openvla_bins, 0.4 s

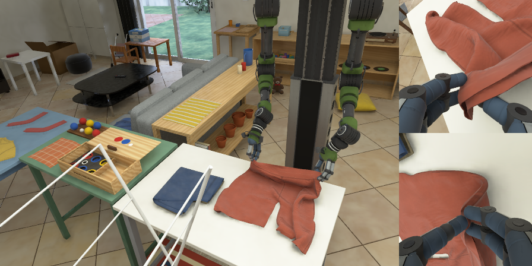R 280 136 1584, -5 96 27, 66 -17 73, 0, tips 0 -6 141, 12 7 144, -12 6 145. L 561 209 1398, -38 92 -7, -32 -5 95, 0, tips 0 5 141, 12 -7 144, -12 -6 144. Base. Camera 1852, -9 -85 -52

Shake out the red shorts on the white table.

135 144 145 134 129 126 0 128 128 128 128 128 128 128 128 128 135 143 144 131 130 124 0 128 128 128 128 128 128 128 128 128 128 128 128
